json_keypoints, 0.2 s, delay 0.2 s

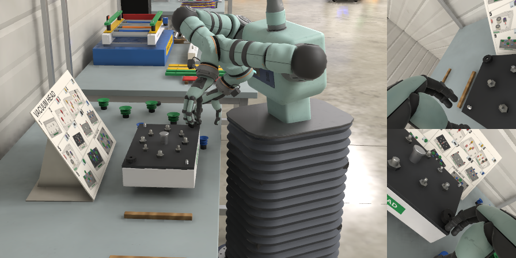R 348 100 122, 0 0 -100, 83 -55 0, 41, tips 12 12 104, 20 65 105, 5 67 105. L 472 292 218, 0 0 -100, -77 -64 0, 38, tips 13 -14 105, 20 -65 106, 5 -64 105. Base. Camera 1005 1622 750, -35 -86 -37, -93 37 0
{"right": {"points": [347.6, 100.3, 242.2, 321.9, 117.2, 122.2, 373.1, 83.5, 122.1], "thumb": [12.3, 11.7, 104.4], "index": [20.1, 64.6, 105.2], "middle": [5.3, 66.7, 105.2]}, "left": {"points": [471.6, 292.4, 337.9, 449.4, 273.6, 217.9, 494.0, 310.5, 217.9], "thumb": [12.9, -13.9, 104.7], "index": [19.6, -64.5, 105.6], "middle": [5.0, -64.2, 105.3]}, "base": [0.0, 0.0, 0.000]}

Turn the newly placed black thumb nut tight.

{"right": {"points": [387.4, 84.3, 241.0, 361.1, 101.6, 121.1, 413.0, 67.3, 120.9], "thumb": [11.9, 12.1, 104.4], "index": [19.7, 66.3, 105.3], "middle": [5.6, 67.8, 105.3]}, "left": {"points": [471.0, 290.5, 338.6, 448.9, 272.1, 218.6, 493.5, 309.0, 218.7], "thumb": [13.6, -13.9, 104.9], "middle": [5.0, -64.3, 105.3]}, "base": [0.0, -0.2, 0.000]}
